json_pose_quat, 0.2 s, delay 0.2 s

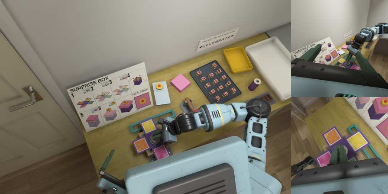R 452 -210 123, 40 45 -80, 75 -67 0, 5. L 419 -3 365, 38 -92 -11, -88 -33 -33, 110. Camera 267 72 1236, 30 -32 -90, -70 -71 2
{"right": {"position": [0.452, -0.210, 0.123], "rotation": [0.131, -0.866, -0.387, -0.289], "gripper": 0.005}, "left": {"position": [0.419, -0.003, 0.365], "rotation": [0.270, 0.543, -0.512, 0.609], "gripper": 0.110}}

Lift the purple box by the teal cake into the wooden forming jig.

{"right": {"position": [0.451, -0.210, 0.103], "gripper": 0.006}, "left": {"position": [0.419, -0.004, 0.365]}}
